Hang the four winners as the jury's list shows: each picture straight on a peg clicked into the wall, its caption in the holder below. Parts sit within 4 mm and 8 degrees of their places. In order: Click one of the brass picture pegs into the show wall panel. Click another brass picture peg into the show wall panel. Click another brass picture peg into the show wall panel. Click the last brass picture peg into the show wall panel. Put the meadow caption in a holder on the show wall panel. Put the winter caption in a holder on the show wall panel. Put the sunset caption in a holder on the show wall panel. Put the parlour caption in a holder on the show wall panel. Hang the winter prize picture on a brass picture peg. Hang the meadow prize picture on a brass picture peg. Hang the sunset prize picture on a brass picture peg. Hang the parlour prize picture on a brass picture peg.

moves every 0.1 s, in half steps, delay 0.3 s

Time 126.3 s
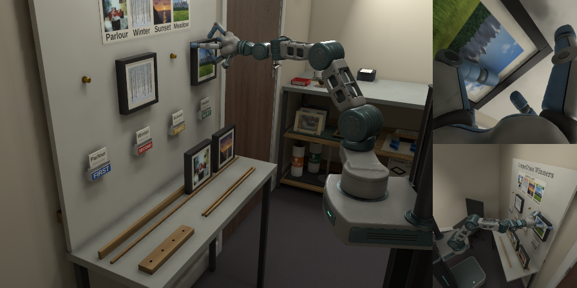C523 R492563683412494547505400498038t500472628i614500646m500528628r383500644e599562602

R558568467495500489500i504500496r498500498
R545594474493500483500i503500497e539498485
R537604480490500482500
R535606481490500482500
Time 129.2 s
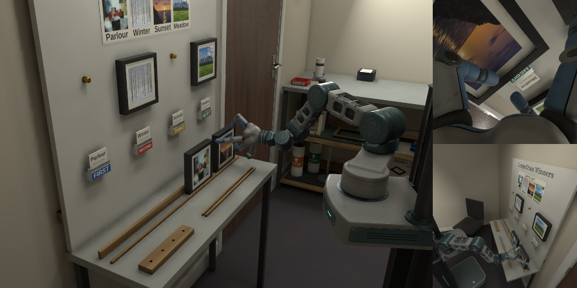C523 R515660670412503547498400501032t500475628i623500638m500526628r377500638e605603618

R495500504t500505500m500495500
Rt500505500m500495500
Rt500505500m500495500
Rt500505500m500495500
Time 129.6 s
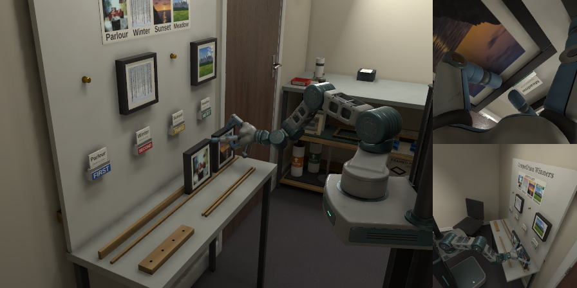C523 R511660672412503548498400501020t500481628i624500638m500520628r377500638e601603619

Rt500505500m500495500
Rt500505500m500495500
Rt500505500m500501500
Rt500502498m500497497
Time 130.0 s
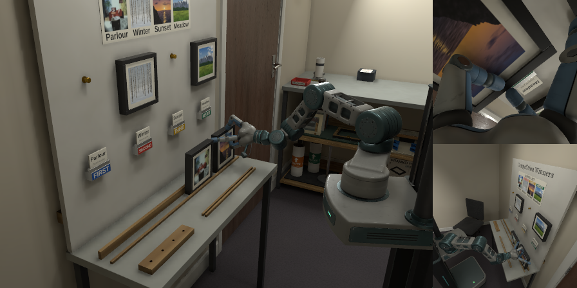C523 R511660672412503548498400501008t500487628i624500638m500515628r377500638e601603619

Rt500505494i498500502m500491491r503500503
Rt500507491i496500504m500486486r505500505
Rt500508490i493500505m500485485r507500505
Ri493500505r507500505
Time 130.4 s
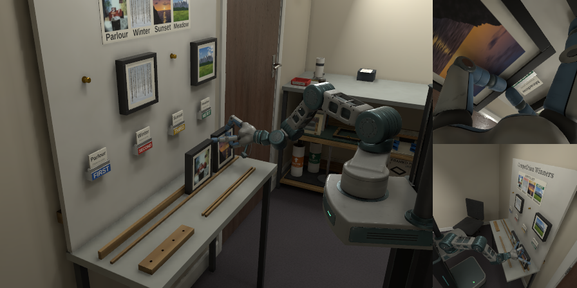C523 R511660672412503548498400501005t500490628i623500638m500514628r377500639e601603619

Rt500509491i493500505r507500505
Ri493500505m500485486r507500505
Ri494500504r507500505
Ri494500504r507500505
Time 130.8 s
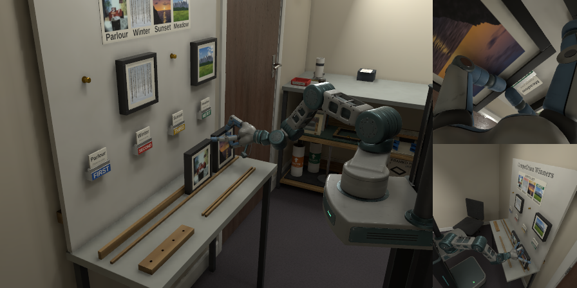C523 R511660672412503548498400501005t500489628i616500644m500513628r384500645e601603619

R500498500i494500504r507500504
R500486500r507500504
R500468500i495500503r507500504
R500448500i495500503r508500504
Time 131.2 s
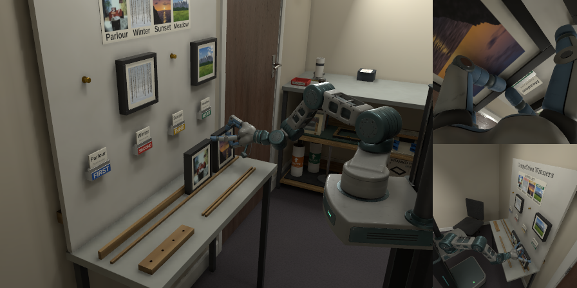C523 R511660672412503548498400501005t500489628i609500649m500513628r391500650e601603619

R500440500
R500424500
R499410498i495500503m500485484
R501398497e518420466
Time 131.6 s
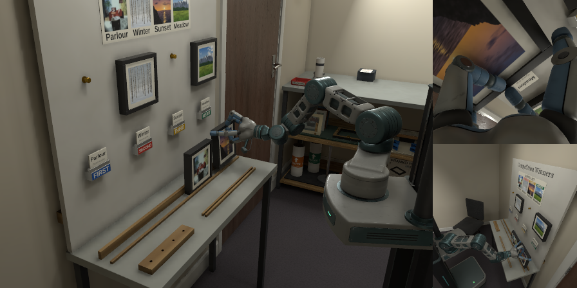C523 R511652672412503548498400501005t500489628i606500651m500513629r394500651e601598618

R502392499e522420460
R502390499e525426457
R500390500i494500503r506500503e521426458
R497390493e520430455
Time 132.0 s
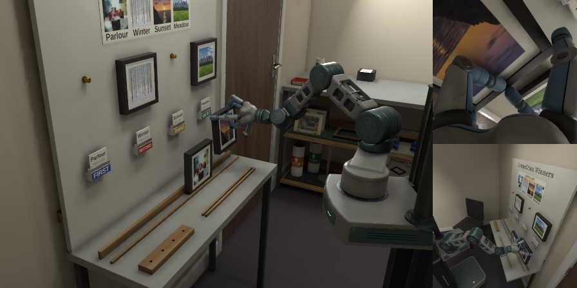C523 R511634672412503548498400501005t500489628i606500651m500513629r394500651e604583613

R492394486e518438451
R480402469e512450447
R469412452501500502500e504450442
R460422437503500503500e498454440
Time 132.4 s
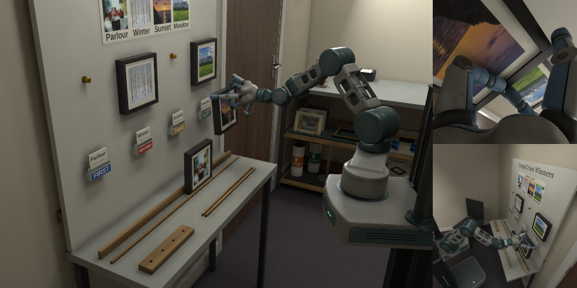C523 R511611671412503548498400502005t500489628i606500651m500513629r395500651e609568604

R455428430503502503500e496460439
R456432427502502504500e495468443
R454432428e498474449
R454432428501500502500
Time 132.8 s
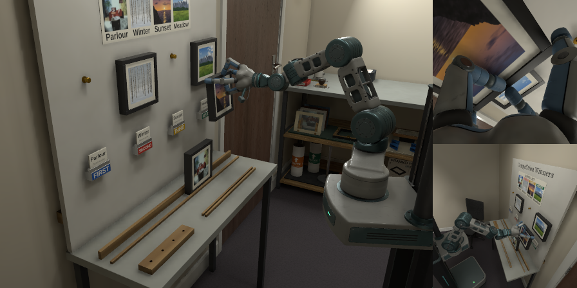C523 R505593661412501548499400500005t500489628i606500651m500513629r395500651e610557592

R454432428502500504500
R453432426
R453432426503500503500
R452432429
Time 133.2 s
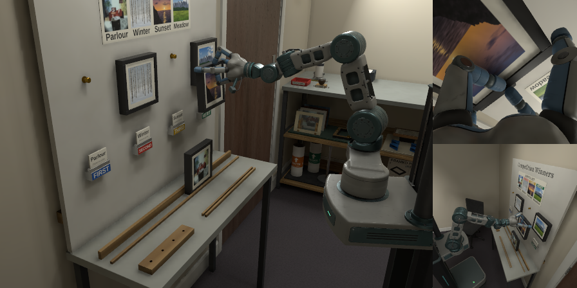C523 R495579646412499548501400500005t500489628i606500651m500513629r395500651e609552581

R450434434502500504500
R438446461t500509492i495500503m500485483r505500503
R429462496
R434480519
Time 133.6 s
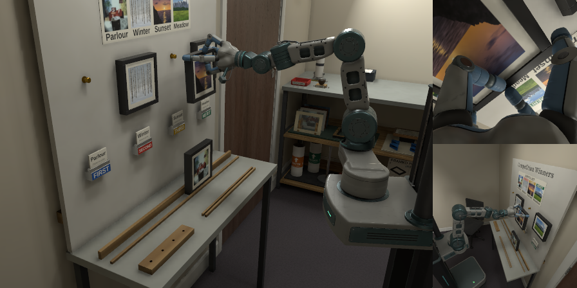C523 R485565631412497548503400498005t500489628i606500651m500513629r395500651e608549575

R449488524
R474494515
R490498507
hold
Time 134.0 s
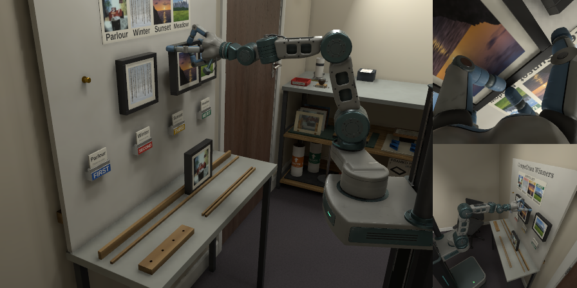C523 R471558630412496548504400498005t500489628i606500651m500513629r394500651e595550575

hold
hold
R492500506501500502500
R482500510502502504500
